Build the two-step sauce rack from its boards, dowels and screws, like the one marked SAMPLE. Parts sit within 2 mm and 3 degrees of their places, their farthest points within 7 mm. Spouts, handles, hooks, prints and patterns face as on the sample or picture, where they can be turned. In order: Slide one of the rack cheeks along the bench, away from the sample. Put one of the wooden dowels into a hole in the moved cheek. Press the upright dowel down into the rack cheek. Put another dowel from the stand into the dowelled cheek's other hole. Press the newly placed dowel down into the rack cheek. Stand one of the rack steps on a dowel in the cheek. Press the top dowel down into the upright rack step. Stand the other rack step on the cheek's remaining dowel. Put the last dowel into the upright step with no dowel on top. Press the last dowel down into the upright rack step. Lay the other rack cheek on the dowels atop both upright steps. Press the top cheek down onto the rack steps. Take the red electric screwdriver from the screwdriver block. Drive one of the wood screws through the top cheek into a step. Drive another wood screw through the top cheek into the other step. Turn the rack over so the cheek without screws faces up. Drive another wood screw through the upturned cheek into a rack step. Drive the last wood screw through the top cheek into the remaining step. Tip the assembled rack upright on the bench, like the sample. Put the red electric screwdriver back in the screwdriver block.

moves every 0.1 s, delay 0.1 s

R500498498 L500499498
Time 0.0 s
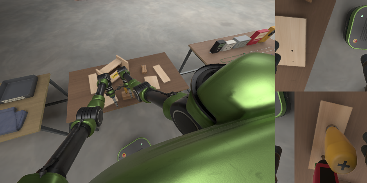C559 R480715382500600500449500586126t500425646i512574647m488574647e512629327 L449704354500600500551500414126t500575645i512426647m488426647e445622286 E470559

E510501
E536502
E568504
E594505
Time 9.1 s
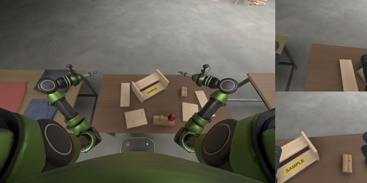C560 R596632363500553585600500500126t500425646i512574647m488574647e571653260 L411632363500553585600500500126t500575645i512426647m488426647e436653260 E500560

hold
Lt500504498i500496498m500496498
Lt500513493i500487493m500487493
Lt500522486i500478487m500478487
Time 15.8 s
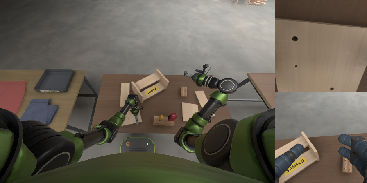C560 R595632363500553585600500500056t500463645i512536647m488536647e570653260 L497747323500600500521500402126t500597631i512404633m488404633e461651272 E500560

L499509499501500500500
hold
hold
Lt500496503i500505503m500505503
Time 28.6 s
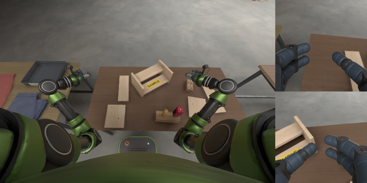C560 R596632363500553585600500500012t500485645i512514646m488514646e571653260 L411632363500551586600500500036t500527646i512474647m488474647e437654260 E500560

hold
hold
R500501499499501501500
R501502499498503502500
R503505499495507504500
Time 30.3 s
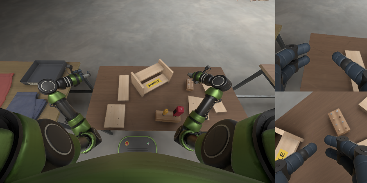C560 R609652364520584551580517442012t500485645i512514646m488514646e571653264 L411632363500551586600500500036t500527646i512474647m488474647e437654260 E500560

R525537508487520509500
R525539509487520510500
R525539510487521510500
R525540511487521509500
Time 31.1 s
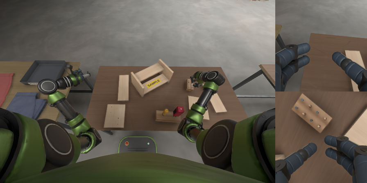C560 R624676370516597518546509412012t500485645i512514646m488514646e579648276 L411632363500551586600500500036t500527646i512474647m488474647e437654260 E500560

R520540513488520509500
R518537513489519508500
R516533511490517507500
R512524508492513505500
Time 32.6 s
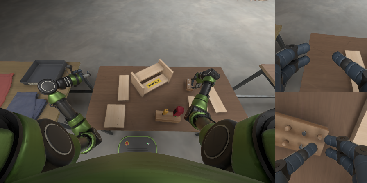C560 R633695376504600495516494401012t500485645i512514646m488514646e587640289 L411632363500551586600500500036t500527646i512474647m488474647e436654259 E500560

R500504500
R500506500
R500508500
R500509499501500500500
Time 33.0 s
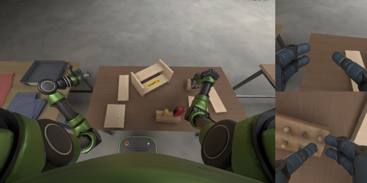C560 R633697376504600495515494401012t500485645i512514646m488514646e587640289 L411632363500551586600500500036t500527646i512474647m488474647e436654259 E500560

R500509499
R500508499
R500506499
hold
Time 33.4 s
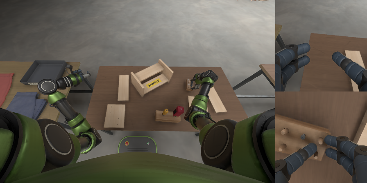C560 R633700376504600495515495401012t500485645i512514646m488514646e587640289 L411632363500551586600500500036t500527646i512474647m488474647e436654259 E500560

R499502499
hold
hold
hold
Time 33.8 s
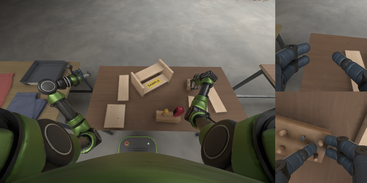C560 R633701376504600495515495401012t500485645i512514646m488514646e587640289 L411632363500551586600500500036t500527646i512474647m488474647e436654259 E500560

R500499499t500504500i500495500m500495500
hold
Rt500505500i500495500m500495500
Rt500505500i500495500m500495500
Rt500505500i500495500m500495500
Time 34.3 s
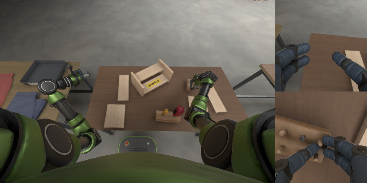C560 R633701376504600495515495401003t500489645i512509647m488509647e587640289 L411632363500551586600500500036t500527646i512474647m488474647e436654259 E500560

Rt500501500i500499500m500499500
Rt500502498i500497498m500499499
hold
R500498499t500504498i500495498m500498499
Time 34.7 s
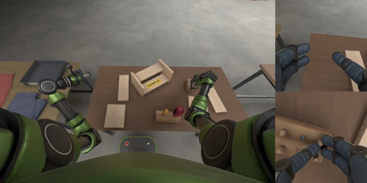C560 R633700376504600495515495401000t500490645i512509647m488506646e587640289 L411632363500551586600500500036t500527646i512474647m488474647e436654259 E500560

R500496499
R499493499t500504500
R499490499
R499486499
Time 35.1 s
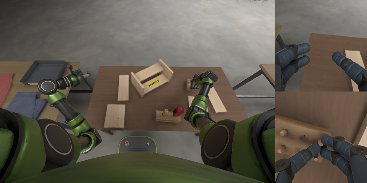C560 R633699376504600495515495401000t500491645i512509647m488505645e586640288 L411632363500551586600500500036t500527646i512474647m488474647e436654259 E500560

R500481499
R500480499
R500481499
R500485499
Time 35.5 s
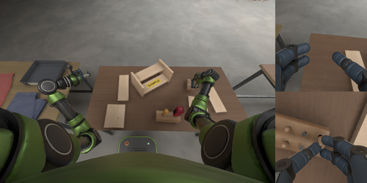C560 R633694376504600496515495401000t500492646i512509647m488505645e586640288 L411632363500551586600500500036t500527646i512474647m488474647e436654259 E500560

hold
hold
hold
hold
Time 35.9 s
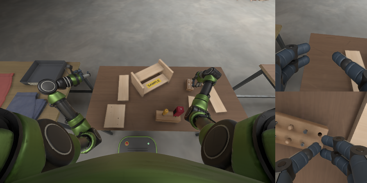C560 R633691376504600495515495401000t500492646i512509647m488505645e587640289 L411632363500551586600500500036t500527646i512474647m488474647e436654259 E500560

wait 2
R494499498500498500500
R487499496500496500500
R473498492501491500500
R460497488502485500500
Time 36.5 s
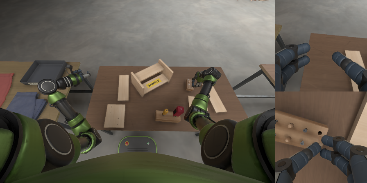C560 R631691376504600496518495402000t500492646i512509647m488505645e585641287 L411632363500551586600500500036t500527646i512474647m488474647e436654259 E500560

R447495484502480501500
R437493481502477501500
R432490479502475501500
R429487478502475501500
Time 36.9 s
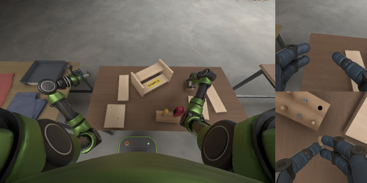C560 R612690371505600499541497409000t500492646i512509647m488505645e577647279 L411632363500551586600500500036t500527646i512474647m488474647e437654259 E500560

R430484478502475502500
R430482478501476502500
R429484476500476502500
R500499502500500500500 L501500502
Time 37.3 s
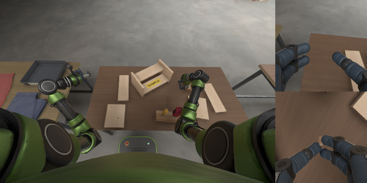C560 R601686369504600502554499416000t500492646i512509647m488505645e573649277 L411633364500551586600500500036t500527646i512474647m488474647e437654261 E500560

hold
hold
hold
hold
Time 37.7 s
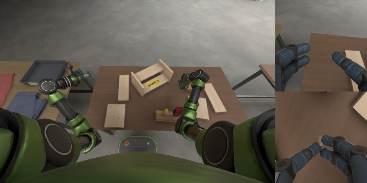C560 R600685369505600503554500416000t500492646i512509647m488505645e573649276 L411632363500551586600500500036t500527646i512474647m488474647e437654261 E500560

R501498500
R500495500500500500500
R500491500
R500491499
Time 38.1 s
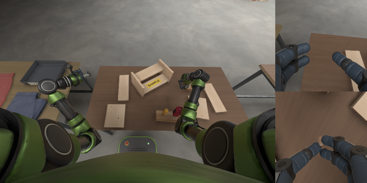C560 R600684369505600503554500416000t500492646i512509647m488505645e573649276 L411632363500551586600500500036t500527646i512474647m488474647e437654260 E500560

R500493499
hold
hold
hold
